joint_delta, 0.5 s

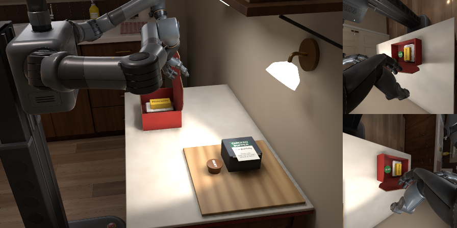R joints 83 50 -68 119 88 -61 -52, 513 58 286, 59 4 -81, -53 77 -35, 57, tips 17 11 124, 27 84 125, 6 84 125, -13 40 66. L joints 20 74 6 95 106 -101 -123, 534 442 291, 59 -7 -81, 57 75 35, 57, tips 17 -10 124, 27 -83 125, 6 -84 124, -13 -40 67. Torso joints 707. Base. Camera 312 -1103 770, 12 86 -49, 99 -16 -3

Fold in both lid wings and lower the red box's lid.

R509500505475524481439501t500499500i500500500m500500500r500500500 L513519472492505505459501t500500500i500500500m500500500r500500500 T501 B500500500
